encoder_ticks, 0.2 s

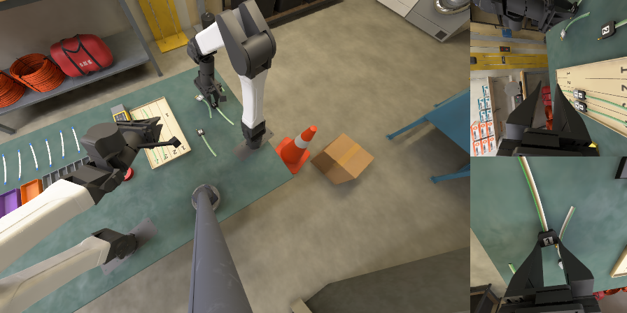R joints -3 9 117 51 83 0, 325 -292 24, 5 12 -99, 4 99 12, 31. L joints 59 -18 142 -10 107 92, 275 -41 169, 70 -60 -38, -23 32 -92, 27. Camera -118 -37 619, 27 -24 -93, -66 -75 0
2018,2156,3377,2627,2995,2049,31,2716,1839,3669,1929,3261,3096,27

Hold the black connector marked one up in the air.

2019,2136,3319,2706,2997,2071,21,2716,1839,3669,1929,3261,3096,27
